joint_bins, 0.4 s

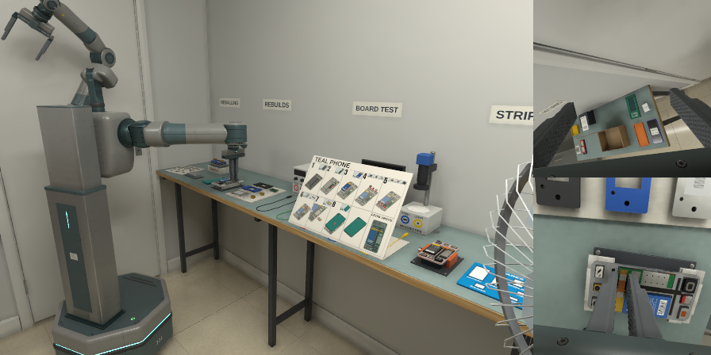R joints 101 80 -106 115 -91 84 -29, 471 -496 872, 0 0 -100, -89 45 0, 14. L joints 145 -8 -1 92 -147 -105 -118, -22 335 1539, -19 64 -75, 64 -49 -59, 128. Torso joints 641. Base. Camera -1104 -1292 1345, 90 34 -26, 36 -93 0

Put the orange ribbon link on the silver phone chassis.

130 128 130 128 130 131 128 28 128 128 128 128 128 128 128 255 128 128 128 128
